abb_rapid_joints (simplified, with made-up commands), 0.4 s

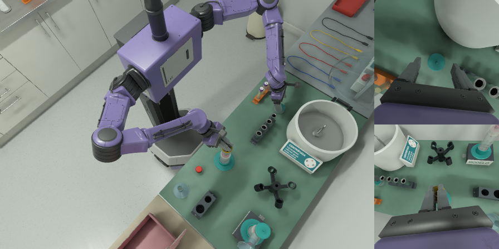R joints 127 48 48 133 35 59 69, 500 -123 213, 66 19 -73, 28 -96 0, 11. L joints 99 57 57 106 45 67 60, 546 292 67, 36 11 -93, 30 -95 0, 76. Torso joints 828. Base. Camera 645 -454 1202, -32 28 -91, 76 65 -7
T_ROB_R: MoveAbsJ [126.5,48.1,48.1,132.9,35.0,58.8,69.4], v10, fine, tool0;
T_ROB_R: g_MoveTo 10.8;
T_ROB_L: MoveAbsJ [99.2,56.8,57.0,106.2,45.4,67.2,59.7], v10, fine, tool0;
T_ROB_L: g_MoveTo 75.9;
Set_torso [827.6];
Set_base [0.0,0.0,0.0];

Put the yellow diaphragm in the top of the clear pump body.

T_ROB_R: MoveAbsJ [126.4,48.1,48.0,132.9,34.9,58.8,69.5], v10, fine, tool0;
T_ROB_R: g_MoveTo 54.2;
